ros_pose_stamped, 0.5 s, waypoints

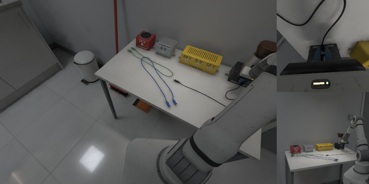R 503 -408 53, 36 -20 -91, 48 87 0, 12. Camera -4 156 598, 58 4 -81, 7 -100 0
pose: {position: {x: 0.5029, y: -0.4078, z: 0.0528}, orientation: {x: 0.244, y: 0.947, z: -0.054, w: 0.203}}
gripper: {position: 0.0117}

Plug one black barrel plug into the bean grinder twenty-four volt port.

pose: {position: {x: 0.5164, y: -0.4153, z: 0.0529}, orientation: {x: 0.245, y: 0.946, z: -0.055, w: 0.205}}
gripper: {position: 0.0002}
